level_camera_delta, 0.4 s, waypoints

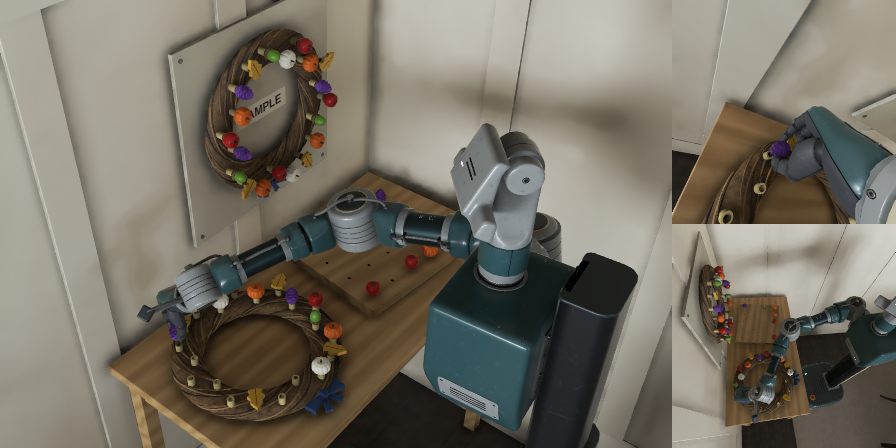R -325 1226 1183, -2 100 1, -58 -2 81, 13, tips 15 27 124, 16 66 125, 7 44 65, -10 42 58, -22 41 53. Base. Camera 1317, 0 62 78, 100 0 0

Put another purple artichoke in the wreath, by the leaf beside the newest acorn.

R500506500501501501487t500506499i500495499m500500501r500499500l500500500 B500500500
